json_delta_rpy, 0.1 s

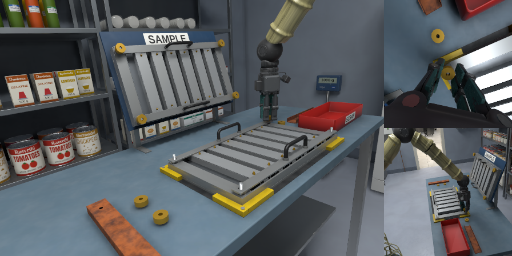R 763 -400 61, 1 -1 -100, -47 88 -1, 27. Base. Camera 577 499 295, 48 -83 -29, -87 -48 -8

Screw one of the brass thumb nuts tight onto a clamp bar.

{"arm": {"rotation": {"roll": 0.0, "pitch": 0.0, "yaw": 10.9}, "grip": 0.34}}
